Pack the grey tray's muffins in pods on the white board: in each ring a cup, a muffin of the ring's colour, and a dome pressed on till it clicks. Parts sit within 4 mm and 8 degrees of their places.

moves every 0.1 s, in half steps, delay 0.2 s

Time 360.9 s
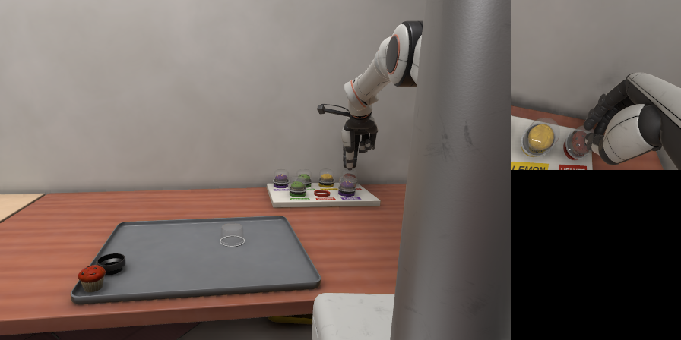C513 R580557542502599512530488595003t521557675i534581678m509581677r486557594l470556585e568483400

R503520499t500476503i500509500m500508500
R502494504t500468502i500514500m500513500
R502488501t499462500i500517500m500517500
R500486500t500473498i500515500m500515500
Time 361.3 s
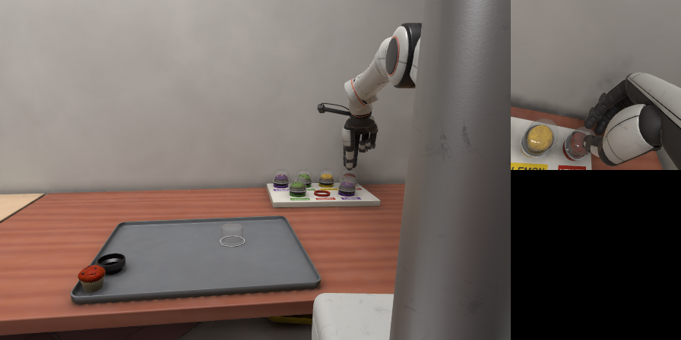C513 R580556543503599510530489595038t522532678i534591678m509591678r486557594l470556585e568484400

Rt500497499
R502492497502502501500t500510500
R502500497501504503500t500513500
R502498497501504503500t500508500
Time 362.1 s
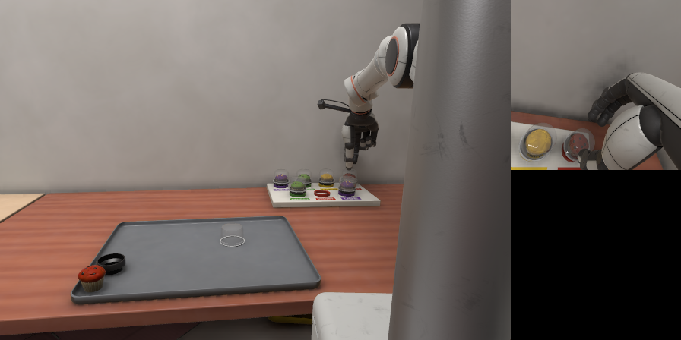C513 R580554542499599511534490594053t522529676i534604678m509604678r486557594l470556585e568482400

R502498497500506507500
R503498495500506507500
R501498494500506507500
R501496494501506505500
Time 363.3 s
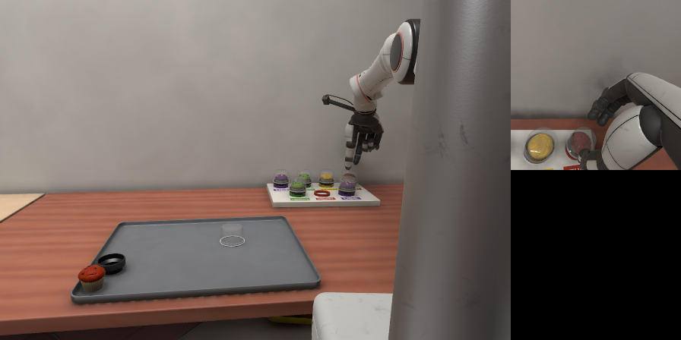C513 R581554541490599512543493590053t522529676i534604678m509604678r486557594l470556585e569481399

R498532499
R501536498
R501532498
R501520498
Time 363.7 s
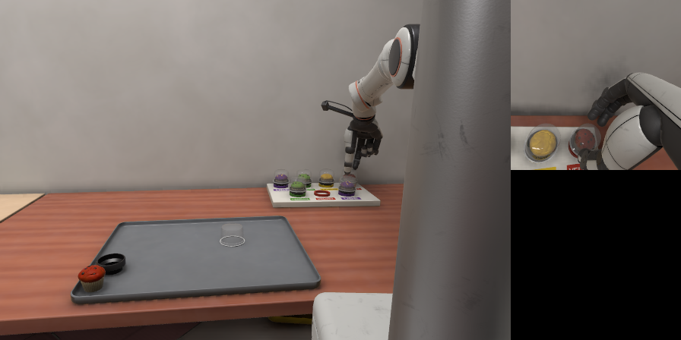C513 R580561542491599512543493590053t522529676i534604678m509604678r486557594l470556585e569484400

hold
R499500497
hold
hold
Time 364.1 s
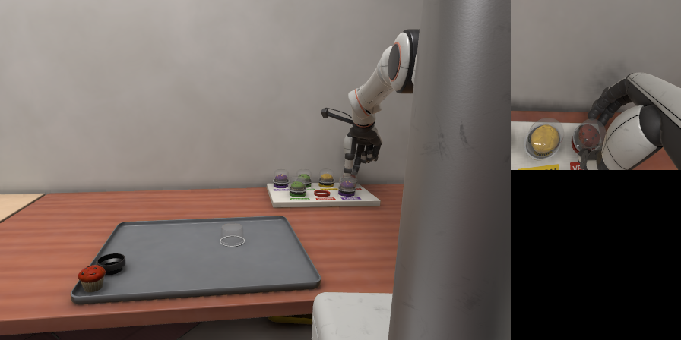C513 R580564542490599512543493590053t522529676i534604678m509604678r486557594l470556585e569485400

Rt499501500i500497500m500498500
Rt499504500i500495500m500495500
Ri500495500
Rt500504500i500495500m500496500
Rt501500500i499499500m499500500
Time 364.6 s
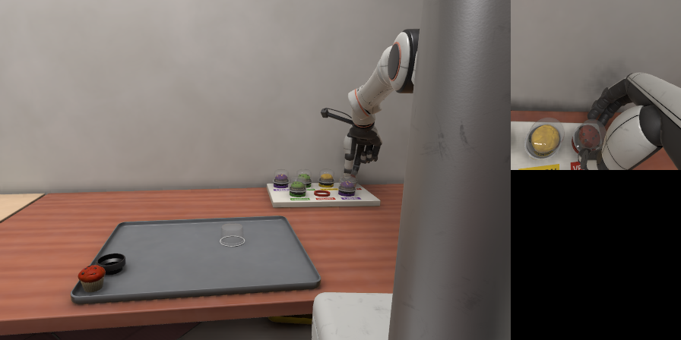C513 R580564542490599512543493590048t521531676i534600678m509601678r486557594l470556585e569485400

Rt501504499i499498499m500499499r500500499l500500498
R501496498t501505499i499498499r500500496l501500496
R501492498t500506499i500497499m500498499
R501486498m500498500r500500496l501501496
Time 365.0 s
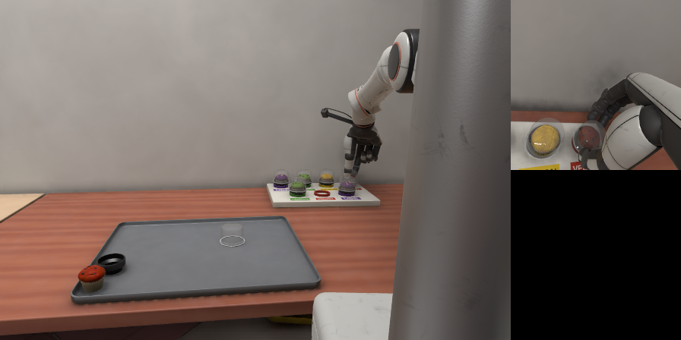C513 R580564542490599512543493590047t521531676i534599678m509599677r486557593l470556584e569485400

Rr500500496l500501496
Rr500500496
R499498497r500501497l500501497
hold
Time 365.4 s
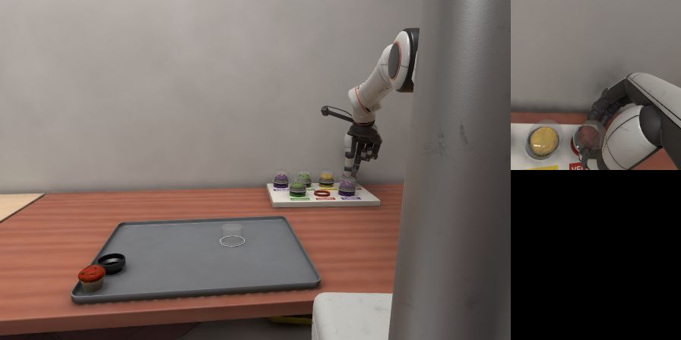C513 R580562542491599512543493590046t521532676i534599678m509599678r486557588l470557579e569485400

Rr499502498l500501498
hold
R502500497
R502506497
R502508497
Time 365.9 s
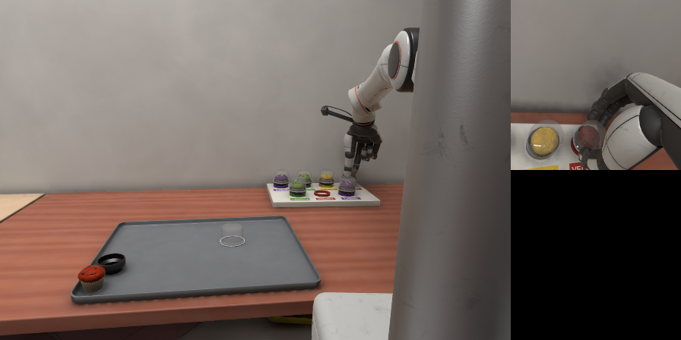C513 R580563542491599512543493590046t521532676i534599678m509599678r486559584l469558576e569484400

hold
hold
hold
R499498497t500502500i500499500m500499500
Rt500501500i500499500m500499500
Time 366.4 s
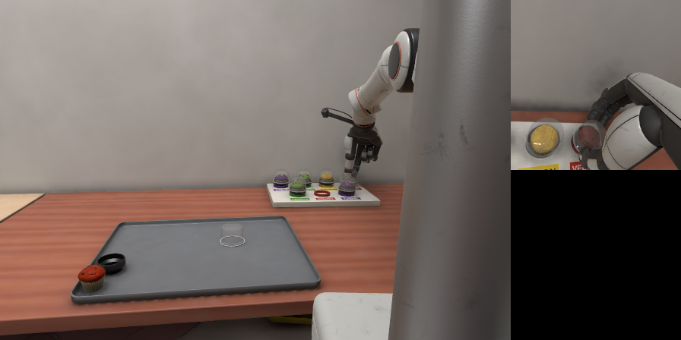C513 R580564542490599512543493590046t521532676i534599678m509599678r486559584l469558576e569485400

Rt500499500i500501500m500501500
Rt500498500i500502500m500502500
Rt500498500i500503500m500503500
Rt500498500i500503500m500503500
Ri500503500m500503500r500500503l500499502
Rr500501505l501497504
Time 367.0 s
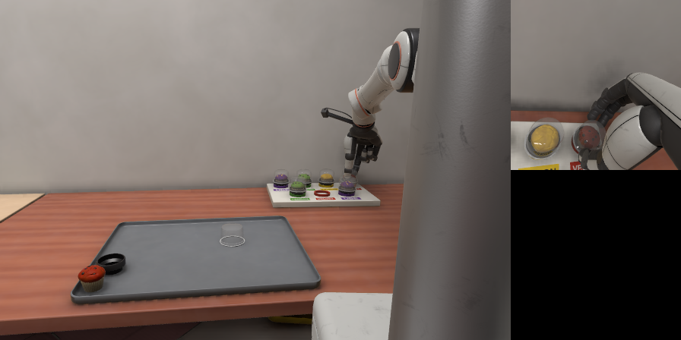C513 R580564542490599512543493590051t521529677i534602678m509602678r486559584l469558576e569485400

R499490497r500500505l501498504
R501474498r500501504l501498504
R499450495r500500503l501500502
R493426489r500500503l501500503
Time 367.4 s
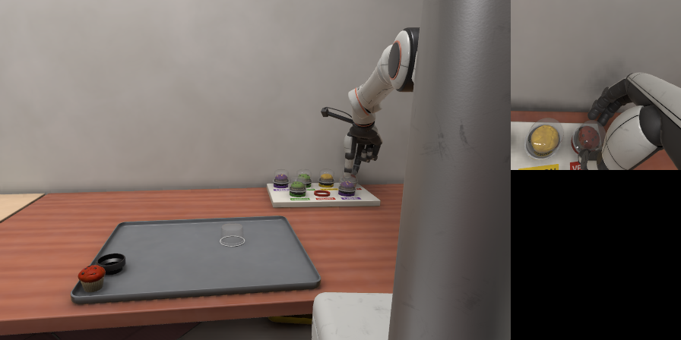C513 R580562542490599512543493590054t521529677i534604678m509604678r486559590l469556580e569484400

R474424473500496500500r500499502
R451446454498490499500l500500502
R432470438498488499500r500499501l500500502
R426486430498486499500r500499501
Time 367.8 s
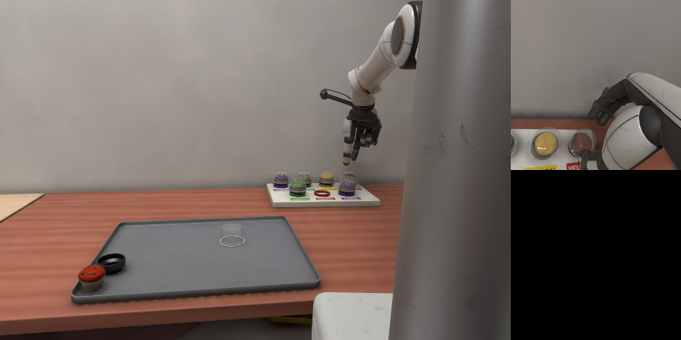C513 R575548536490599512540493591054t521529677i534604678m509604678r486558592l470555583e567470394

R422496425497484498500r500499501
R422504425496486500500
R420506427496486500500
R423506426497484498500
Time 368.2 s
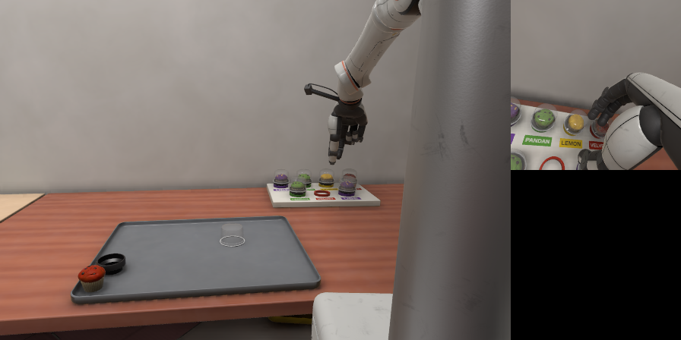C513 R558547520491599510530493595054t521529677i534604678m509604678r486557594l470555585e561454382

R422506425497484498500
R420506427497486501500
R420506427497486501500
R420508427497484498500
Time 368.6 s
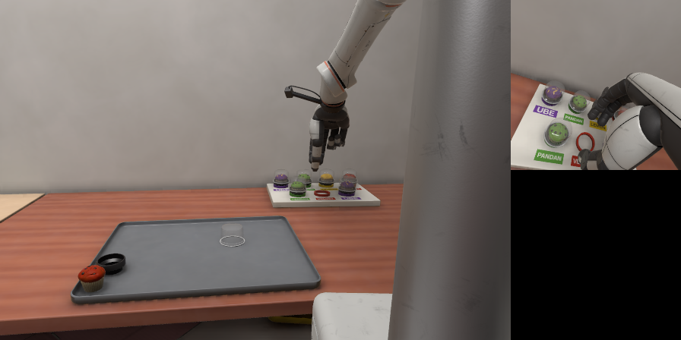C513 R540548504491599509519493598054t521529677i534604678m509604678r486557594l470555585e556444372

R420508427497484498500
R420506427497484498500
R420506427498486499500
R420506427497486501500
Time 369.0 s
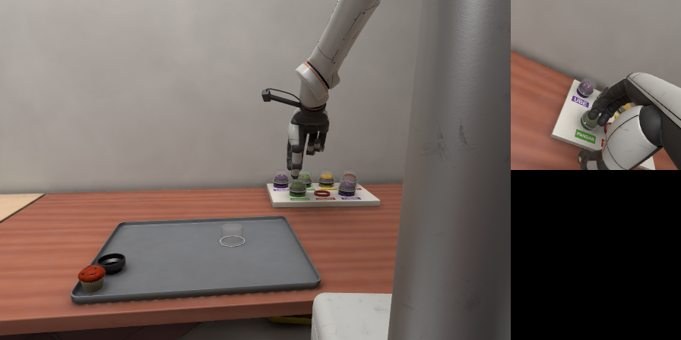C513 R523550488493600507507494600054t521529677i534604678m509604678r486557594l470555585e552438362

R420508427497484501500
R420508427498484499500
R420508424497484498500
R420506427498486499500
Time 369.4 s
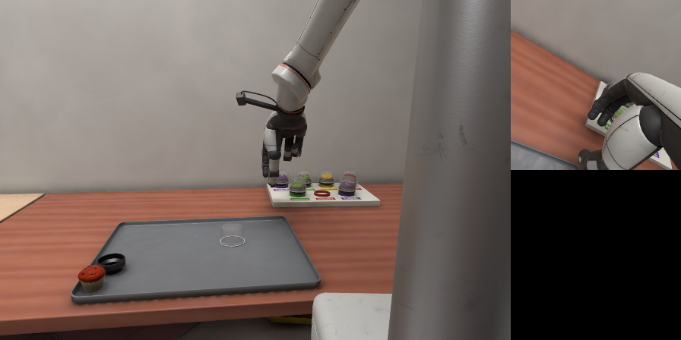C513 R505552472493600506496494600054t521529677i534604678m509604678r486557594l470555585e548434354

R420508427498486499500
R422508425498484499500
R422508425498484499500
R420506427498484499500
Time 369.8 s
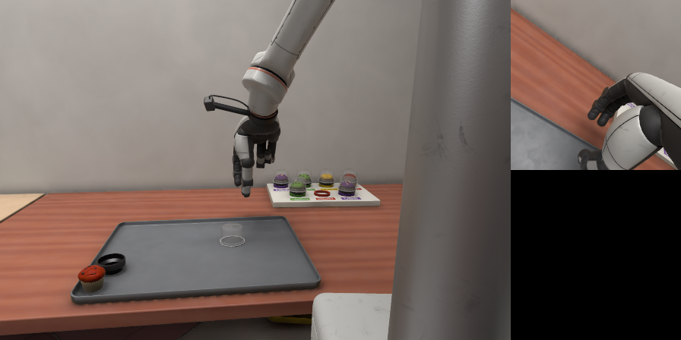C513 R488553456495600505485494599054t521529677i534604678m509604678r486557594l470555585e544432348

R422506425498484499500
R422506425498486499500
R422508425498486499500
R422508428498484499500
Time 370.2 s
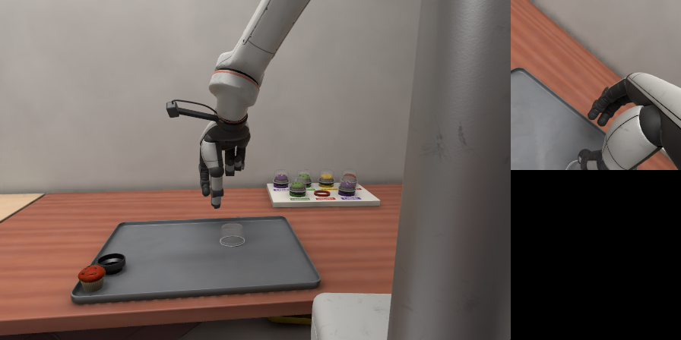C513 R470555439496600504473495596054t521529677i534604678m509604678r486557594l470555585e540431342

R422506428498484499500
R422506428498484499500
R422508428498486499500
R420510427500486500500
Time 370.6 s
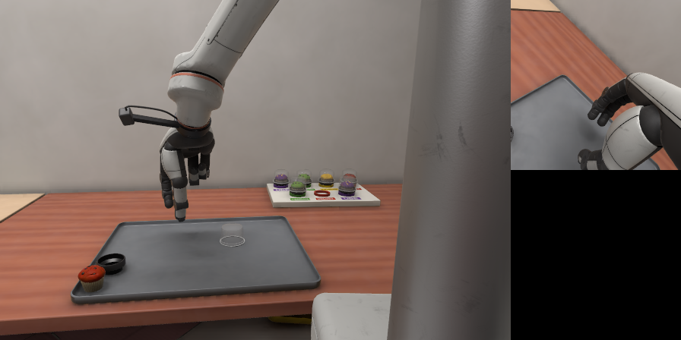C513 R452556423498600504462496593054t521529677i534604678m509604678r486557594l470555585e535432339

R424510429500484500500
R429516432500486500500
R442522444498488499500
R463522464497492501500
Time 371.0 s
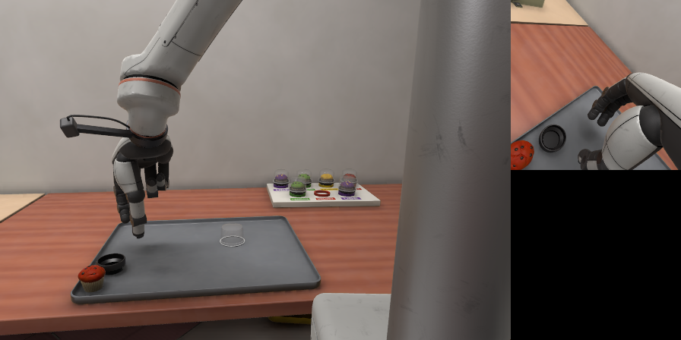C513 R435560407499600504453496588054t521529677i534604678m509604678r486557594l470555585e528434337

R481520481499496502500
hold
hold
hold
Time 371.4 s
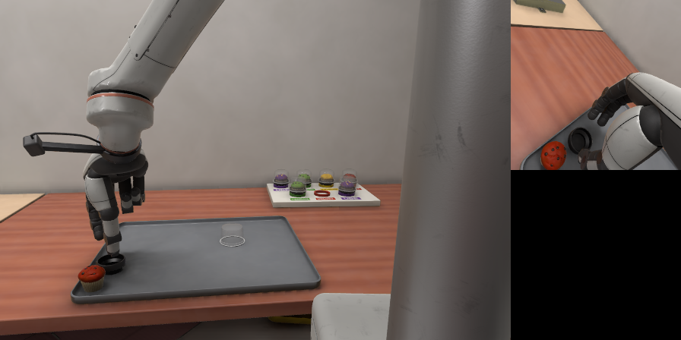C513 R430564402499600504449496586054t521529677i534604678m509604678r486557594l470555585e523436337

R503498499
R503504499
R503514499
R504526500
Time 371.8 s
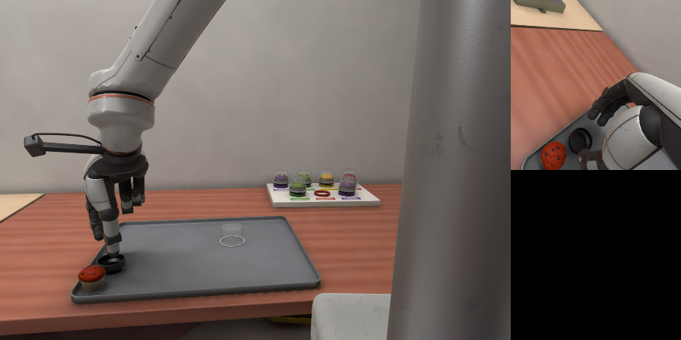C513 R430564402499600503449496586054t521529677i534604678m509604678r486557594l470555585e524436337

R504538500
R503540499
R503530499
R501518498
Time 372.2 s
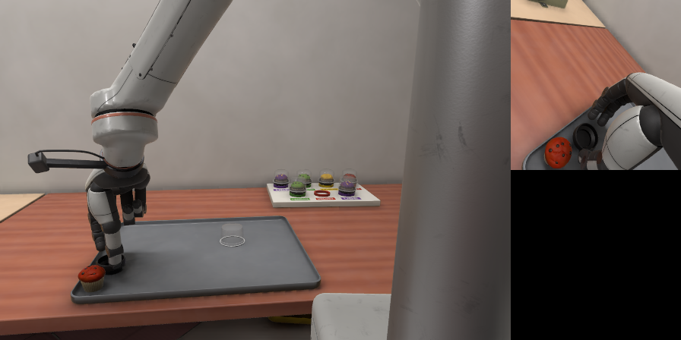C513 R430572402499600503449497586054t521529677i534604678m509604678r486557594l470555585e520439339

hold
hold
hold
hold
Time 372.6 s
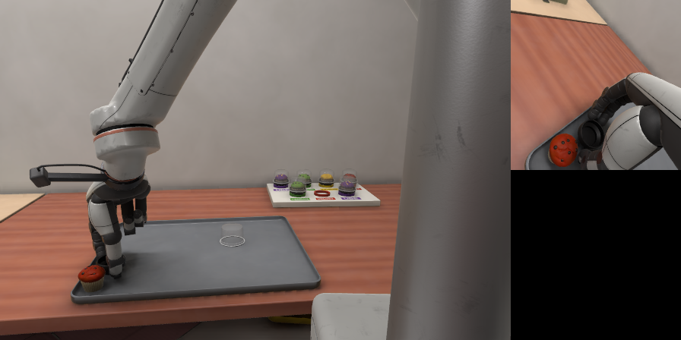C513 R430574402499600503449496586054t521529677i534604678m509604678r486557594l470555585e518440339

hold
hold
R503498502
hold
R502500501
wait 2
Rt500502500i500498500m500498500
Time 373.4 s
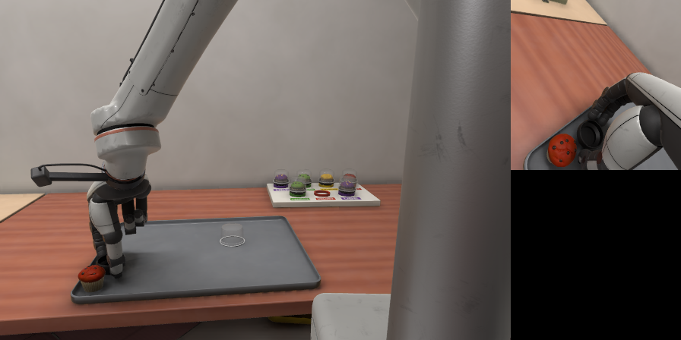C513 R430574403499600503449496586054t521529677i534604678m509604678r486557594l470555585e518440340

Rt500505500i500495500m500495500
hold
Rt500504500i500495500m500495500
Rt500499500i499500500m500495500
Rm500495500
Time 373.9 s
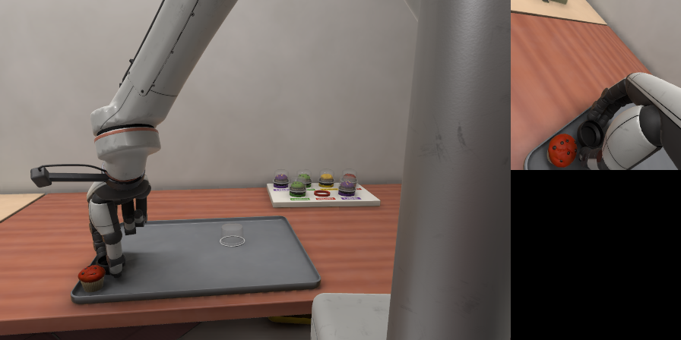C513 R430574403499600503449496586046t521532677i534600678m509599678r486557594l470555585e518440340

Rt500501500i499498500m500500499
Rt501507499i500496499m500500499r500500498l501500498
R503496499t501509498m500500499r500500496l501500496
R503486499t501508499m500498500r500500496
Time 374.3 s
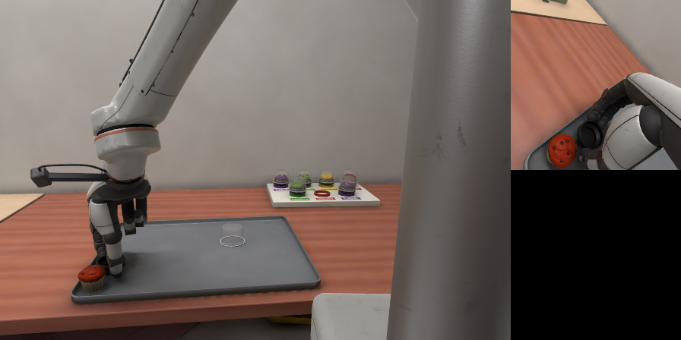C513 R430574403499600503449496586045t521531677i533599678m509597677r486557593l470555585e518440340

R505472503i500496500r500500496l501501496
R520456517500502500500t500505500r500500496l501501496
R540444534500504500500t500505499r500500496
R560450552499506502500i499496499r500501496l500501497
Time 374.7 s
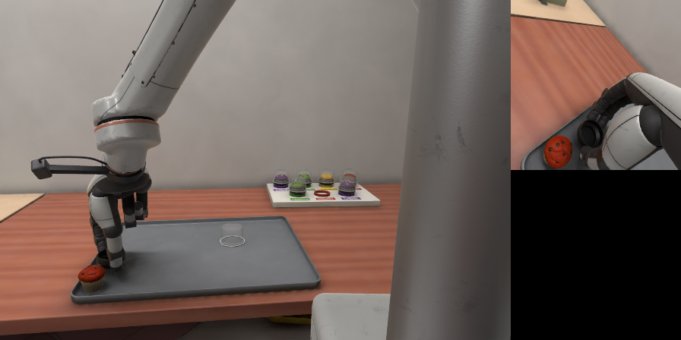C513 R432569404499600504450496586044t521533677i534599678m509597678r486557588l470556579e522438339

R573466565499508502500r500501496l500501497
R580482569498510499500
R579486571501510498500t501506499r499501498l500501498
R579488571501510498500
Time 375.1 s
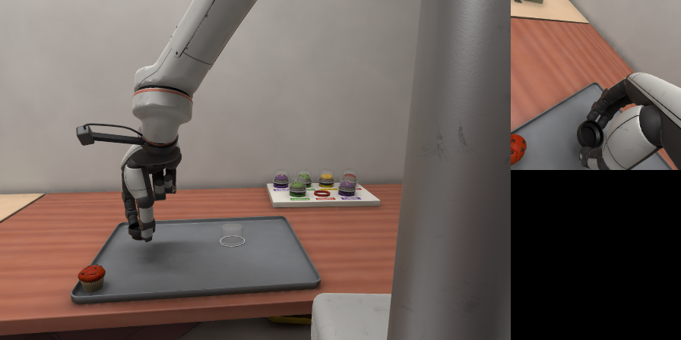C513 R447561418498600503455496589044t521533676i534599678m509597678r486558583l470557575e532433340

R582490570500508500500r499502499l500501499
R580490569500508500500
R581490572501510498500
R579488571501510498500
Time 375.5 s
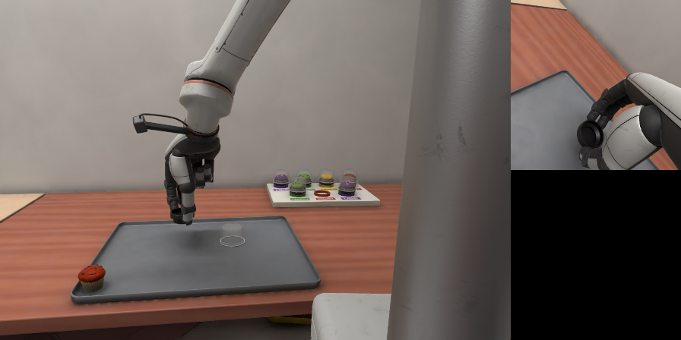C513 R466559436498600503462497592044t521533676i534599678m509597678r485559582l469559574e538432343

R580488569503510499500
R582488570503510499500
R581488572501510498500
R581488572500510500500
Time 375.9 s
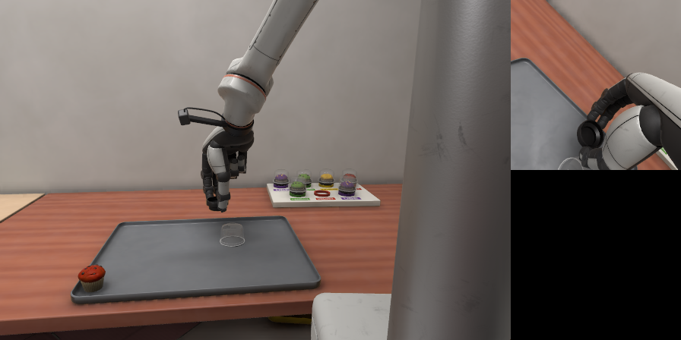C513 R481557449498600503468496595044t521533676i534599678m509597678r485559582l469559574e543433348

R580490569500508500500
R579488571503508499500
R581488572503510499500
R582488570501510498500
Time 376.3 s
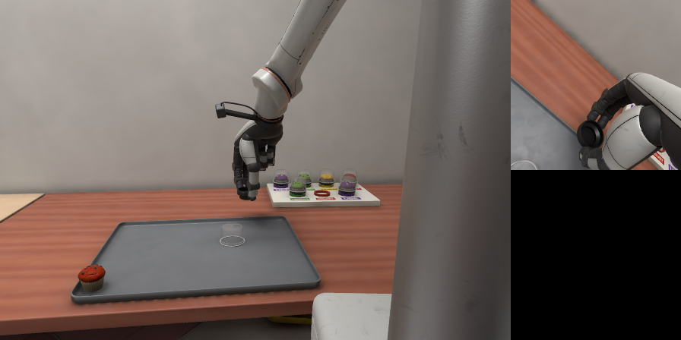C513 R498556466498600503474497597044t521533676i534599678m509597678r485559582l469559574e547435354

R582488570501508498500
R582488570503510499500
R582490570503510499500
R582488570503510499500
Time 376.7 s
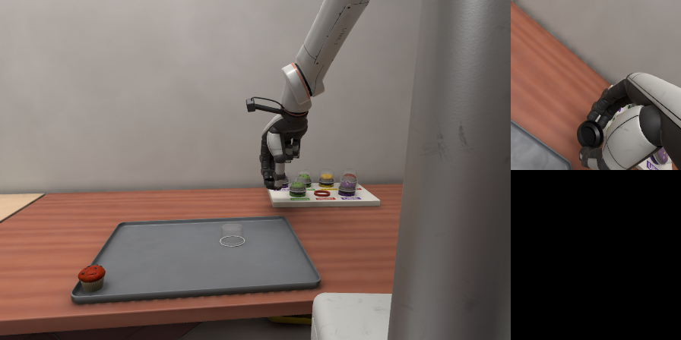C513 R518553484499600503482497598044t521533676i534599678m509597678r485559582l469559574e551438362

R582490570503508499500
R580490569501508498500
R580492569501510498500
R579500571503510499500
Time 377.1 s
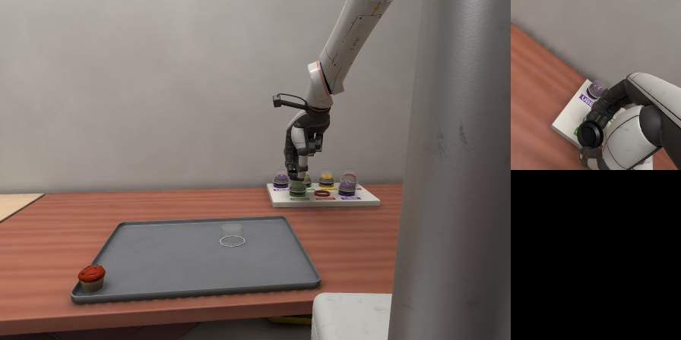C513 R534552498499600503487497599044t521533676i534599678m509597678r485559582l469559574e556444371

R576512567503510499500
R563534554503508499500
R545556538503506499500
R524558519
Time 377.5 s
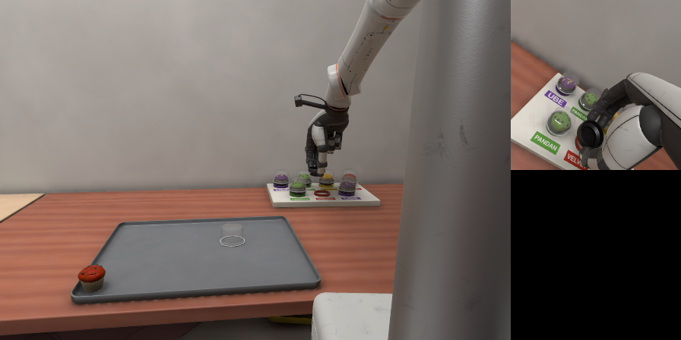C513 R550555513499600503494497600044t521533676i534599678m509597678r485559582l469559574e560453382

R507544504
R499522497
hold
hold
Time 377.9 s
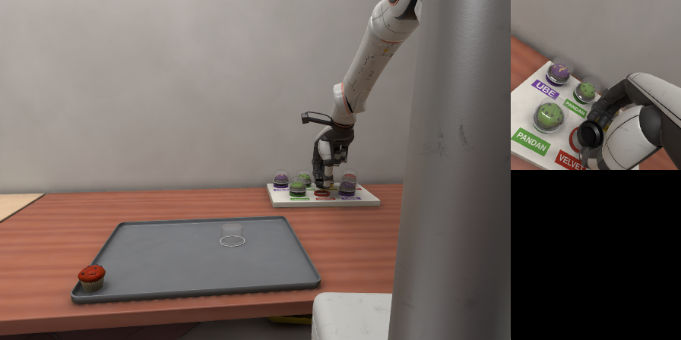C513 R553565515499600503496497600044t521533676i534599678m509597678r485559582l469559574e561459386

hold
hold
hold
R499498497
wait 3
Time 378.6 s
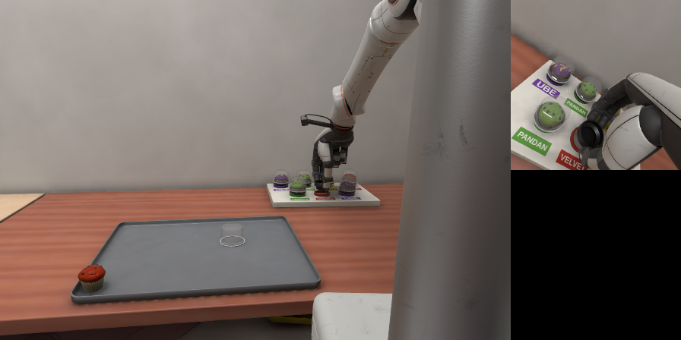C513 R552565515500600504496496600044t521533676i534599678m509597678r485559582l469559574e561458386

R501510498
R501520498
R501524498
R501516498
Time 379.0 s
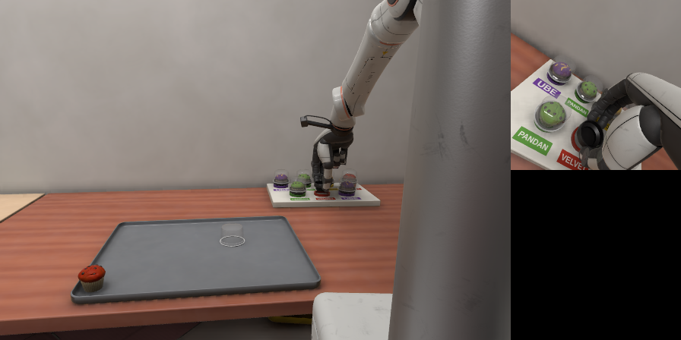C513 R552568515500600503496497600044t521533676i534599678m509597678r485559582l469559574e561459387

R499508497
hold
hold
hold
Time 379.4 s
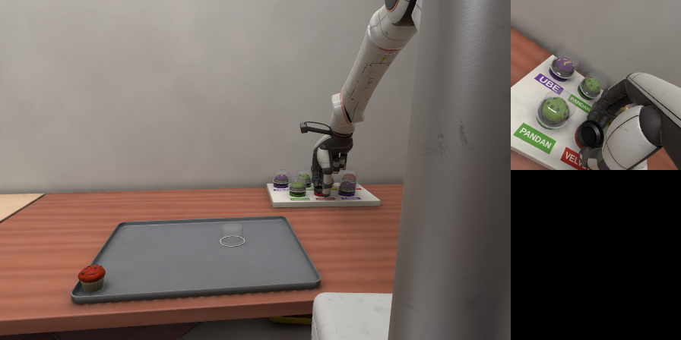C513 R552570515500600504496496600044t521533676i534599678m509597678r485559582l469559574e561460388

Rt501503500i500498500m500499500
Rt500499500i500499500m500499500
Ri500501500m500501500
Rt500498500i500502500m500502500
Rt500498500i500503500m500503500
Rt500497500i500503500m500503500
Ri500503500m500504500r500500501l500500501
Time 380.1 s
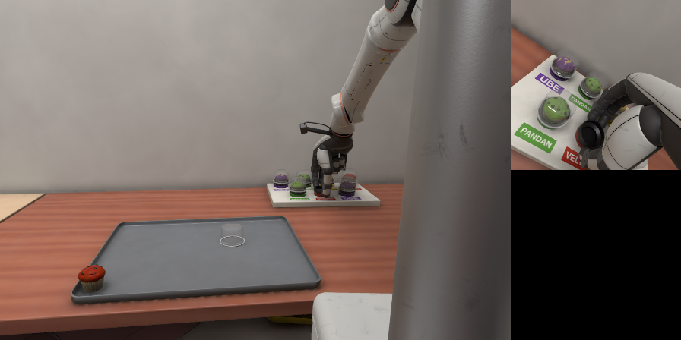C513 R552570515500600504496496600048t521531677i534601678m509599678r485559582l469559574e561460388

Rt501499500m500504500r500499503l501497504
Rl500499504
Rr501496505l500499503
R501488498r501497505l500500502
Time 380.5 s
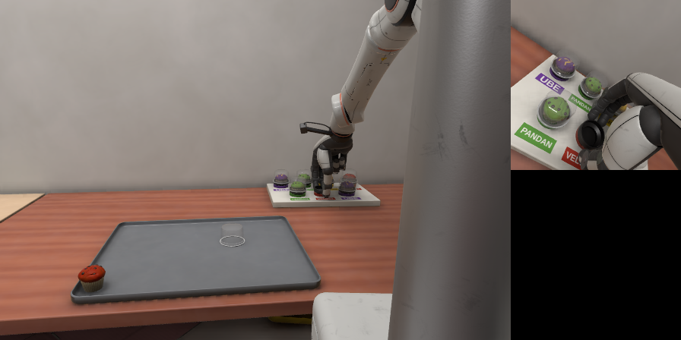C513 R552570515500600504496496600054t521529676i534604678m509604678r486558585l469557577e561460388

R501474498r500498505l501500502
R497454493l501500502
R490432485r500500502l501500502
R471430466r500501502l500500502
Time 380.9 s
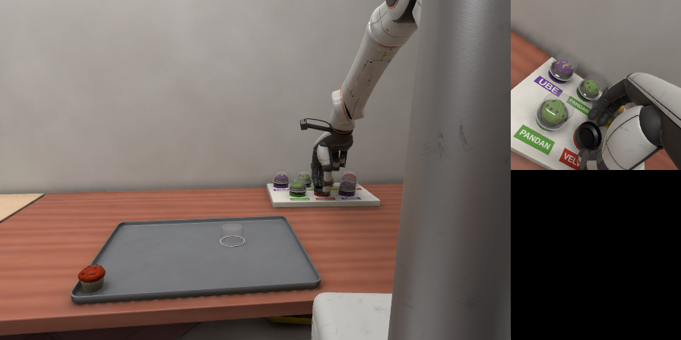C513 R552565515500600504496496600054t521529676i534604678m509604678r486556590l469557580e561458386

R449446446r500501502l500500502
R433472429r500501502l500500502
R427488423r500501502
R425498422498500499500l501499501
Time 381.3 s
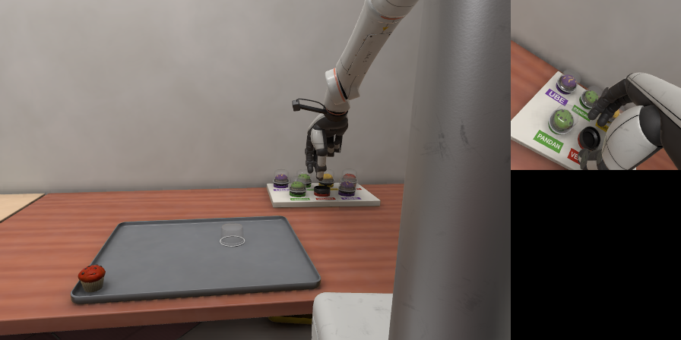C513 R542554504499600505496495600054t521529676i534604678m509604678r486556593l469557582e557447375

R425502422l501499501
R425502422
R428502422l500499501
R426504421
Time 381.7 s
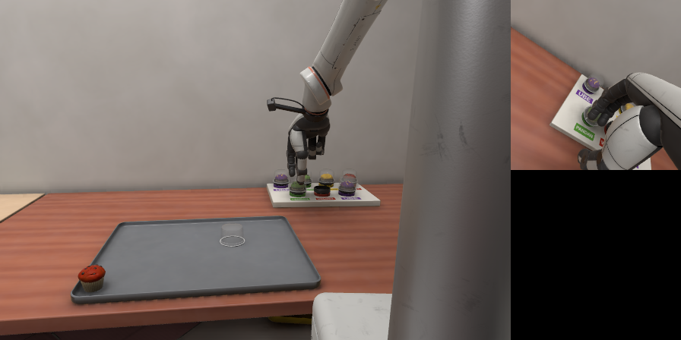C513 R526554488500600505496495600054t521529676i534604678m509604678r486557594l470556584e552439364

R425504420
R425504422
R427504423
R427504423
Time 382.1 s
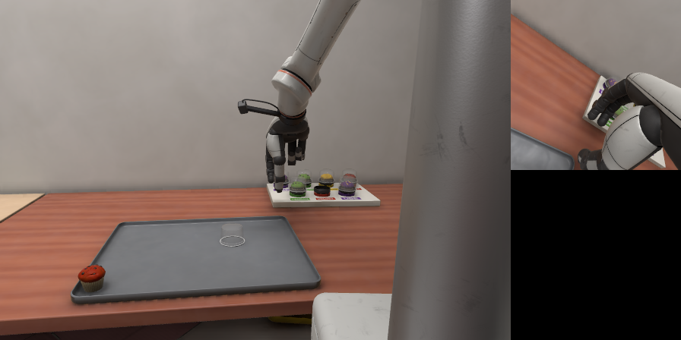C513 R509555471500600505496495600054t521529676i534604678m509604678r486557594l470555584e547435355

R428504422
R428504422
R428504422
R427502423
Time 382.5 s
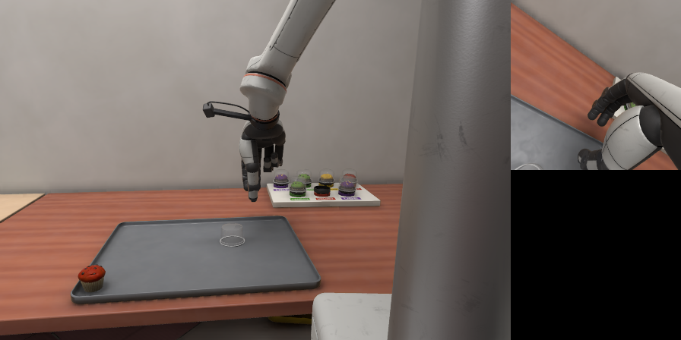C513 R493556454500600504496496600054t521529676i534604678m509604678r486557594l470555584e544432347

R425502422
R428504422
R428504422
R429502424
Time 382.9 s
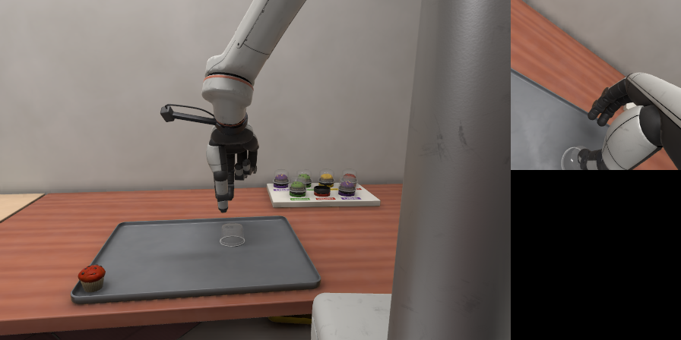C513 R474556435500600504496496600054t521529676i534604678m509604678r486557594l470555584e539431341

R429502424498498499500
R427504423
R427504423
R427502423
